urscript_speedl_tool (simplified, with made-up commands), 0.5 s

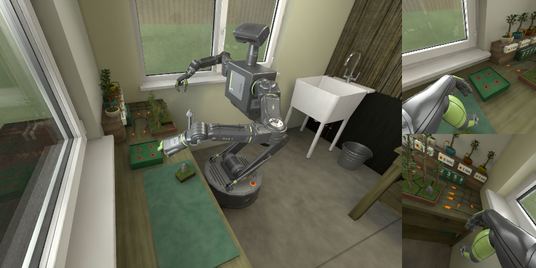R -139 570 1428, -2 99 -15, -100 -3 -7, 35, tips 15 22 124, 24 72 125, 6 72 126, -10 40 66, -21 39 59. L -121 551 656, -12 86 50, 98 1 21, 47, tips 15 -16 124, 24 -78 125, 6 -78 125, -10 -40 66, -22 -39 60. Base. Camera 707, 2 58 82, 100 -3 0

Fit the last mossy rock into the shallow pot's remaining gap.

right: speedl(in_tool([0.001, 0.000, 0.000, 0.00, 0.00, 0.00]), a=5)
right: rq_move(162)
right: set_thumb([0.000, 0.000, 0.000])
right: set_index([0.000, 0.000, 0.000])
right: set_middle([0.000, 0.000, 0.000])
right: set_ring([0.000, 0.000, 0.000])
right: set_little([0.000, 0.000, 0.000])
left: speedl(in_tool([-0.134, 0.063, -0.016, -0.37, 0.09, 0.55]), a=5)
left: rq_move(130)
left: set_thumb([0.000, 0.000, 0.000])
left: set_index([0.000, 0.000, 0.000])
left: set_middle([0.000, 0.000, 0.000])
left: set_ring([0.000, 0.000, 0.000])
left: set_little([0.000, 0.000, 0.000])
set_base([0.000, 0.000, 0.000])
